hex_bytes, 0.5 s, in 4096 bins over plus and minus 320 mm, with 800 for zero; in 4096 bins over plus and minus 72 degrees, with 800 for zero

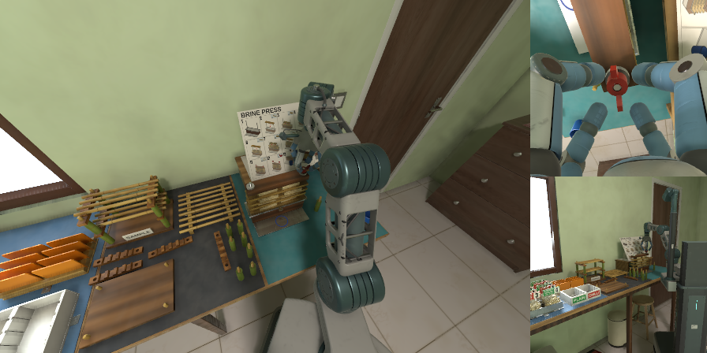R 155 457 526, 0 100 0, 63 0 78, 44, tips 0 -32 157, 32 0 157, 0 31 157, -31 0 157. Base. Head 25 45. Camera 707, 0 71 71, 100 0 0

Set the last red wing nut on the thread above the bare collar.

6FA8067BD8027FC65FB8B800800800800800800800800800800800800800800800800800
